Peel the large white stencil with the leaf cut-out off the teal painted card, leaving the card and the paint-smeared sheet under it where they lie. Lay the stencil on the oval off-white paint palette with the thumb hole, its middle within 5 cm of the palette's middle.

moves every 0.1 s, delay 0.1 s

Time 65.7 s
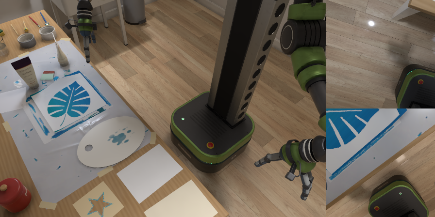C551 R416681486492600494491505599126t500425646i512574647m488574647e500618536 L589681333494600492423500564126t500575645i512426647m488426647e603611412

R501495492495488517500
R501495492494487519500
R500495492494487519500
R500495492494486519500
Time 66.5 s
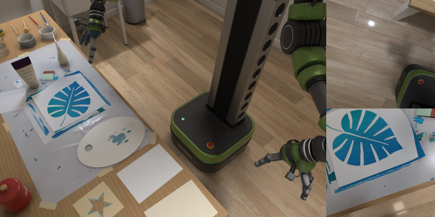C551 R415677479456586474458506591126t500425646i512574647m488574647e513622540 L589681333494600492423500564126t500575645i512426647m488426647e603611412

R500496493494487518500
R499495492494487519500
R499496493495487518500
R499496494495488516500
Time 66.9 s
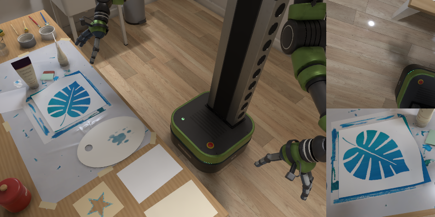C551 R415675476443572460443501582126t500425646i512574647m488574647e517623541 L589681333494600492423500564126t500575645i512426647m488426647e603611411

R499497495496490514500
R499498496496493511500
R500498498498495507500
hold
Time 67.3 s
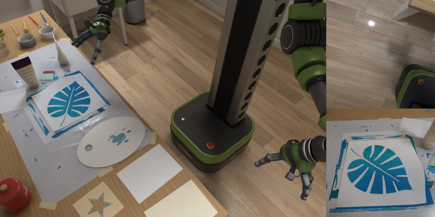C551 R414674473438560450435495576126t500425646i512574647m488574647e518623542 L589681333494600492423500564126t500575645i512426647m488426647e603611411

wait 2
R500500501
hold
R500501501 L501501502
R500506501e499506500 L501505502e500506500
R500513501e499514500 L501512501e500514500
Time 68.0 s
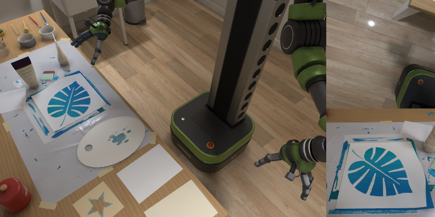C551 R414674473438559449434494575126t500425646i512574647m488574647e518623542 L589681333494600492423500564126t500575645i512426647m488426647e603611411

R500521501e500522500 L500520501e500522500
R500526501e499526500 L500526501e500525499
R500532501e498526500 L500532501e500525498
R500531501e499526500 L500530501e500525498
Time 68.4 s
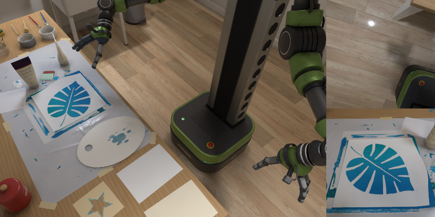C551 R414681473438559449434494575126t500425646i512574647m488574647e517629542 L589688333494600492423500564126t500575645i512426647m488426647e603617411

R501528502e499526500 L500527501e500525499
R501525502e500526500 L500524501e500526500
R501525502e500526500 L501525501e500526500
R500525501e499526500 L501525501e500526500
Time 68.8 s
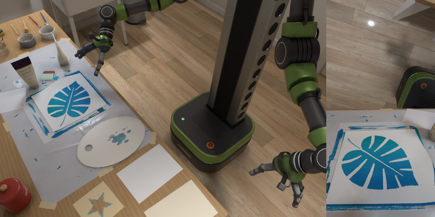C551 R414691473438559449434494575126t500425646i512574647m488574647e517639542 L589698333494600492423500564126t500575645i512426647m488426647e603626411

R500525501e499526500 L500525501e500526500
R500526501e499526500 L500525501e500526500
R500526501e499526500 L500526501e500526500
R500526501e499526500 L500525501e500526500
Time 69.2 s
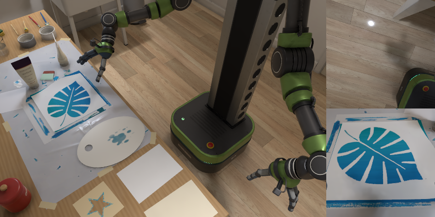C551 R414701473438559449434494575126t500425646i512574647m488574647e517648542 L589707333494600492423500564126t500575645i512426647m488426647e603636411

R500524501e500526500 L500524501e500526500
R501524501e500526500 L500523501e500526500
R501522501e501526500 L500521501e500526501
R500517501e501523500 L501516501e500524501
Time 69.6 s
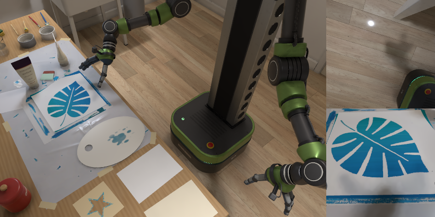C551 R414710473438559449434494575126t500425646i512574647m488574647e517657542 L589717333494600492423500564126t500575645i512426647m488426647e603645411

R500509501 L501509501
hold
hold
hold
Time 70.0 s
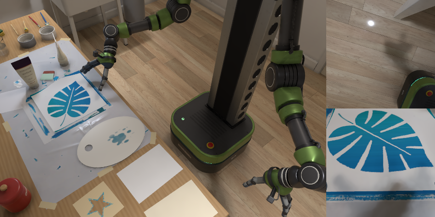C551 R414714473438559449434494574126t500425646i512574647m488574647e518663542 L589721333494600492423500564126t500575645i512426647m488426647e603651411

hold
R500501501499500501500
R497505497497500503500
R494510491495500506500
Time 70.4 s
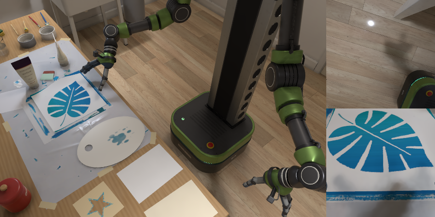C551 R414714473437559449434494575126t500425646i512574647m488574647e518663542 L589721333494600492423500564126t500575645i512426647m488426647e603651411

R491516487493500508500
R489521486492500510500
R492522489492500509500
R495517493494500507500
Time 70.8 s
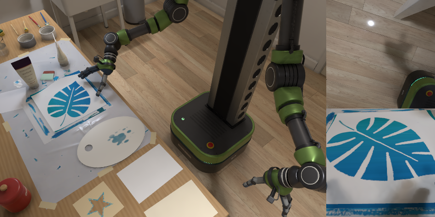C551 R411720468432548444434494575126t500425646i512574647m488574647e514662541 L589721333494600492423500564126t500575645i512426647m488426647e603651411

R499506498496500504500
R499497500 L500499502
R500497501
R500501501
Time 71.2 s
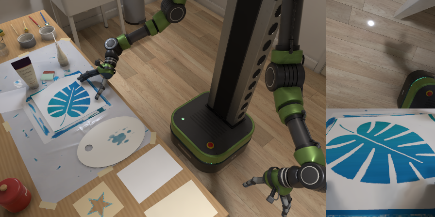C551 R410722467430542442434494575126t500425646i512574647m488574647e511662539 L589721333494600492423500564126t500575645i512426647m488426647e603651411

R500503501
R500503501
R501502501
hold
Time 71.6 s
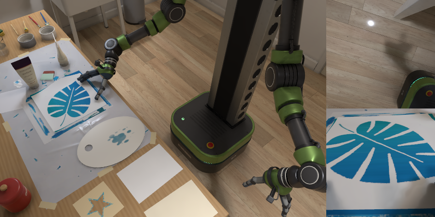C551 R410723467430542442434494575126t500425646i512574647m488574647e511661539 L589721333494600492423500564126t500575645i512426647m488426647e603651412

hold
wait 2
R500501501
R500502501
R500502501
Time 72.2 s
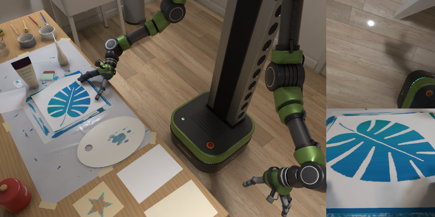C551 R410723467430542442434494575126t500425646i512574647m488574647e511661539 L589721333494600492423500564126t500575645i512426647m488426647e603651412

R501503501
hold
hold
R500502501t500502500i500498500m500497500
R499502502500499500500t500511500i500489500m500489500
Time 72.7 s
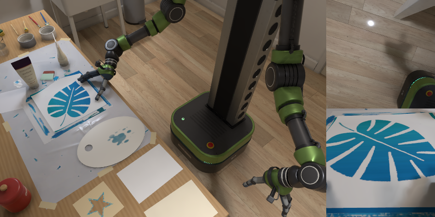C551 R410724467430542442434494575126t500425646i512574647m488574647e510661539 L589721333494600492423500564126t500575645i512426647m488426647e603651412

R498502504500498500500t500512500i500488500m500488500
R498502505500497500500t500512500i500489500m500486501
R497502506501497500500t500512500i500490499m500486501
R497502506501497500500t500503501i500499500m500495502
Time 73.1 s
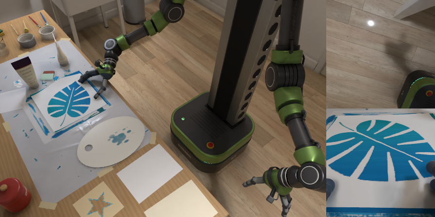C551 R409724467431541441433493574110t500436645i512560647m488566646e509661539 L589721333494600492423500564126t500575645i512426647m488426647e603651412

R496502506501497500500t500514502i500491501m500486503
R495502508501496501500t500526501i500483501m500478502
R494503510501495501500t500531499i500478500m500474501
R492503511502494501500t500525498i500482499m500476500
